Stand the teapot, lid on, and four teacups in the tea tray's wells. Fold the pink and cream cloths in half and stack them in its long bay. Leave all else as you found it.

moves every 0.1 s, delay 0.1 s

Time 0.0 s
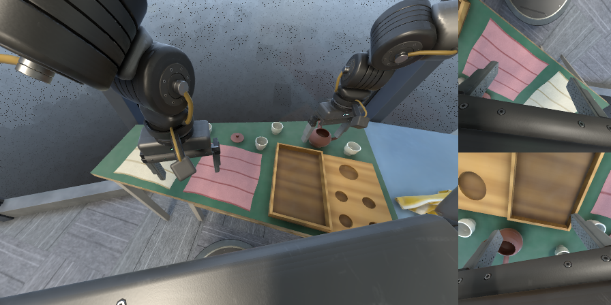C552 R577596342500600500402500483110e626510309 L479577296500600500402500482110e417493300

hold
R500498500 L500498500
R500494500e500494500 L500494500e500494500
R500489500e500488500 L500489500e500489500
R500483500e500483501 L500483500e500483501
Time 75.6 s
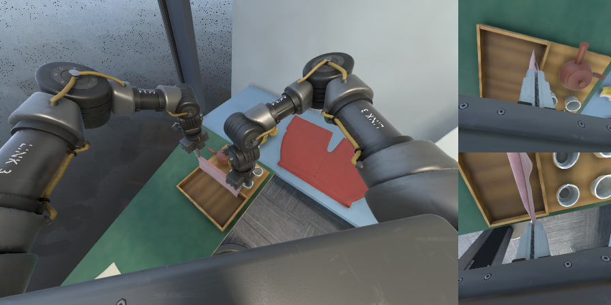C552 R511643319500600500564500577002e559549345 L465644357500600500564500577003e425545321

hold
hold
hold
hold
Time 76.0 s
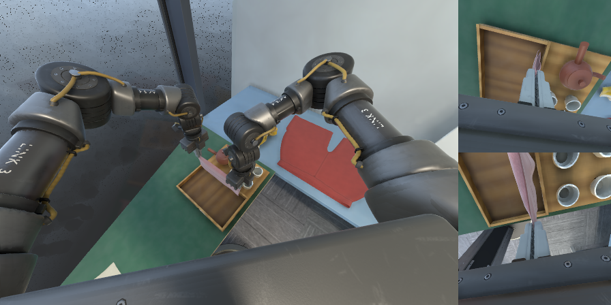C552 R511643319500600500564500577002e559549345 L465644357500600500564500577003e425545321

hold
hold
R500502500 L500502500
R500510499 L500510500
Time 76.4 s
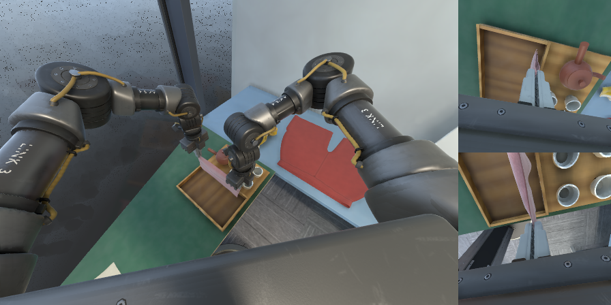C552 R511644319500600500564500577002e559549345 L465644357500600500564500577003e424545321

R500521498 L501521499
R497529494 L497530495
R492534490500501500500 L492534490
R488533485 L487533485
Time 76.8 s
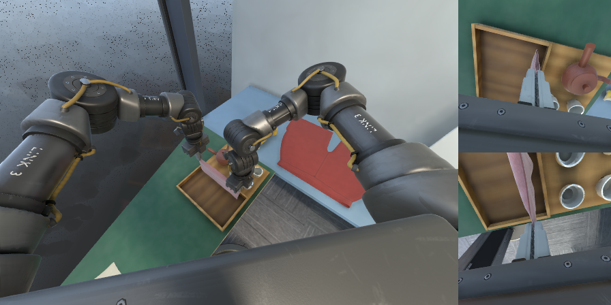C552 R510651318500600500564500577002e558555344 L465651357500600499564500577003e425551321

R484531481 L484531481
R483529479 L483529480
R483528479 L482528480
R483528479 L482528479
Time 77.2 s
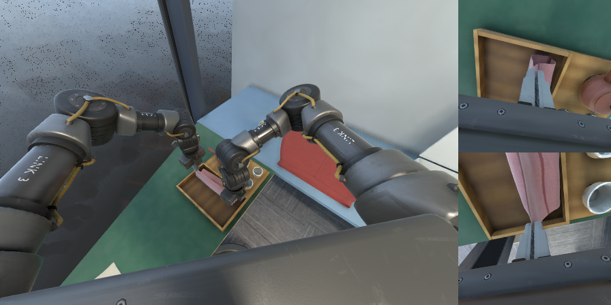C552 R505664312501600500564500577002e549568342 L459664350500600500564500577003e419559320

R483527480 L483527480500501500500
R485523483 L486523483
R488518486 L488518486e485516493
R493513490 L492513490e489515494
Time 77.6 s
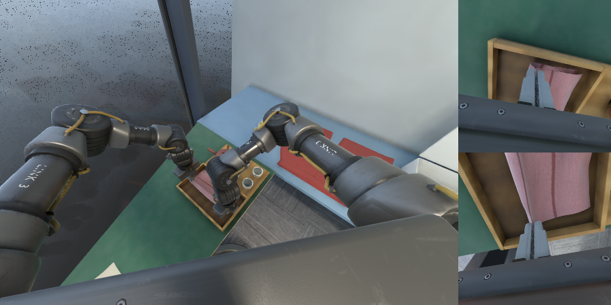C552 R498675303501600500564500577002e540579337 L452675342500600500564500577003e412567317

R495509493 L494509493
R497506496 L497506496
R498504497500500500512 L498504497500500500511
hold
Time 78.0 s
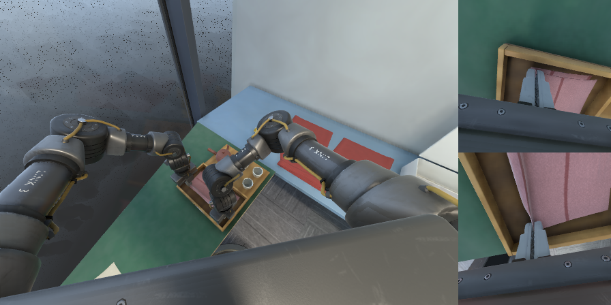C552 R495680300500600500564500577002e537583335 L450680338500600500564500577003e408571315

hold
R500500500
hold
L500500500
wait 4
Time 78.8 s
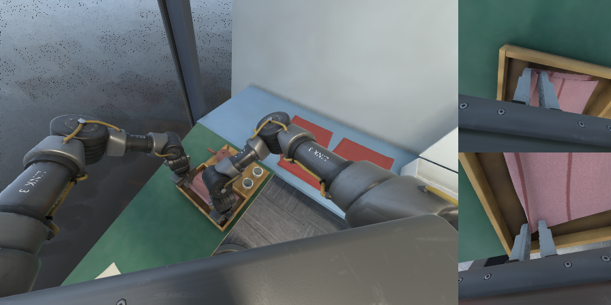C552 R495680300500600500564500577014e536583335 L449680338500600500564500577014e408571315

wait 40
R499500499
R497499496 L497498496
R494498493 L494497493
R493499491 L492499491
R493501491 L493502492
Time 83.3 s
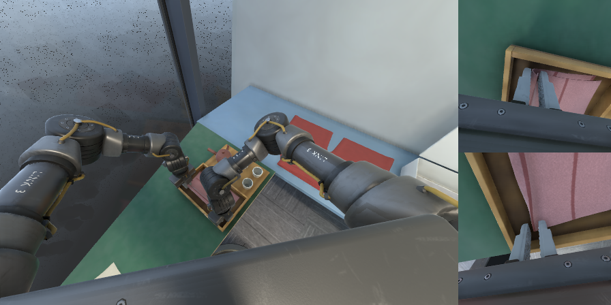C552 R493680298500600500564500577014e535583334 L448680336500600500564500577014e406571315

L495502494
R499501499
hold
R500500500
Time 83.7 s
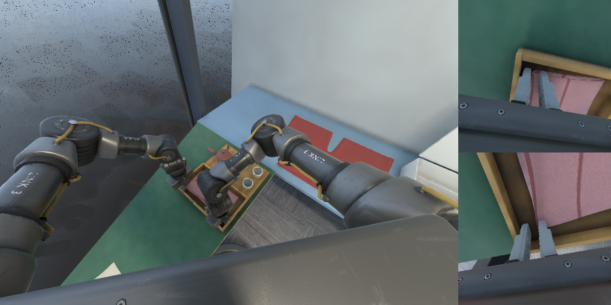C552 R492680296500600500564500577014e532584333 L446680334500600500564500577014e404571314

hold
R500493500 L500493500
R500481501500499500500e497483505 L499481500500499500500
R498467505500497500506e496470509 L495467500500497500506
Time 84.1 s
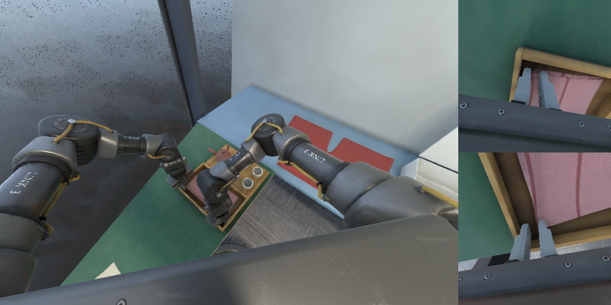C552 R492678296500600500564500577014e532584333 L446678334500600500564500577014e403571314

R495456511500493500500 L489457499500493500500
R490459522500487500517 L477460499500487500517
R485475535500480500500 L463475499500480500500e468479487
R484493538500479500505 L461493500499479500506e470493485
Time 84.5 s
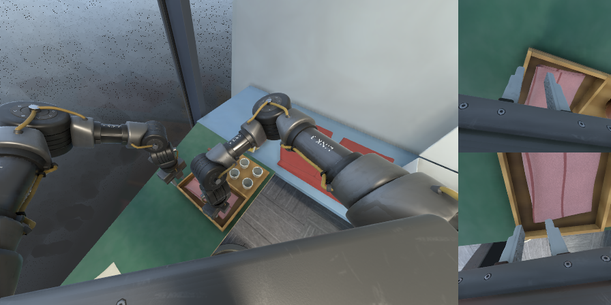C552 R489663303500600500553500585035e531570337 L439663334500600500553500585034e396560313

R488506528500484500500 L471506501499484500500e479503488
R494509515500491500500 L485509500500491500500
R498506505 L495505499
L500500499
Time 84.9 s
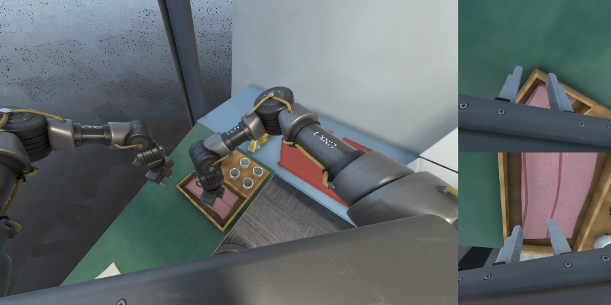C552 R485664313500600500535500593039e532566337 L429664334500600500536500593039e387559307

R501500499
hold
R500500501
B500500504
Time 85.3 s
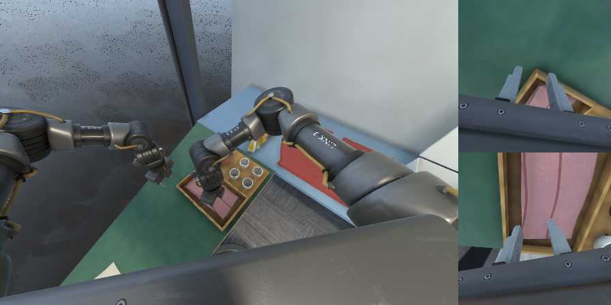C552 R485664313500600500536500593039e532566338 L429664334500600500536500593039e386559307

B500500512
B500500521
R499500499 B500500529
B500500538
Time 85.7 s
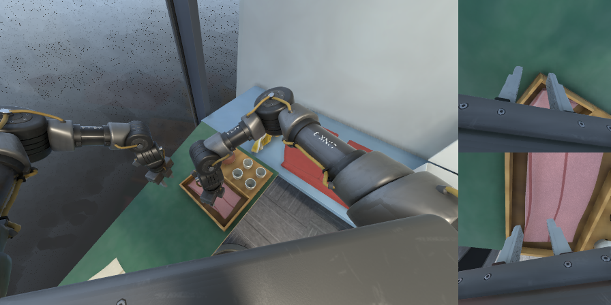C552 R485664313500600500536500593039e533566337 L429664334500600500536500593039e387559308

L498500500 B500500546
B500500552
R499499499 L499500499500499500500 B500500557
B500500564
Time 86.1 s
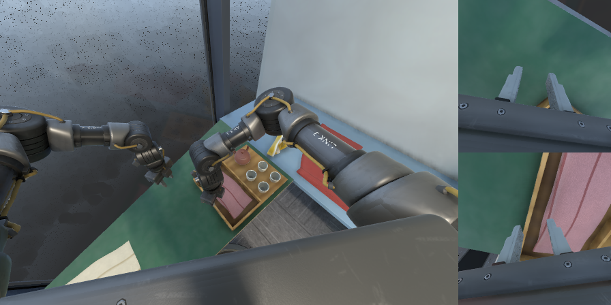C552 R485664313500600500536500593039e535566337 L429664334500600500536500593039e388559310

B500500570
B500500573
B500500577
R500500500500499500500 B500500580
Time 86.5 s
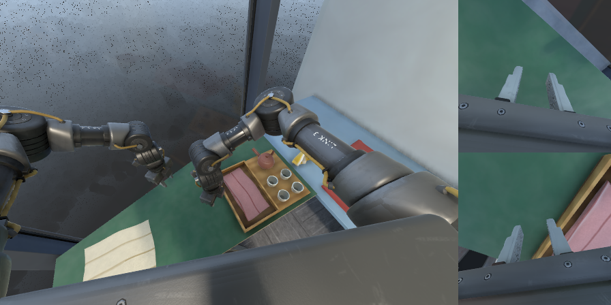C552 R484664313500600500536500593039e535566337 L429664334500600500535500594039e389559310

B500500581
L500499499 B500500581
R500500499 B500500581
B500500581
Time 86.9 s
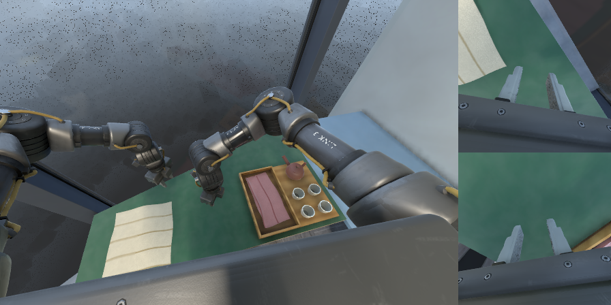C552 R484664313500600500535500594039e535566337 L429664333500600500535500594039e389559311

B500500580
B500500577
B500500572
B500500568
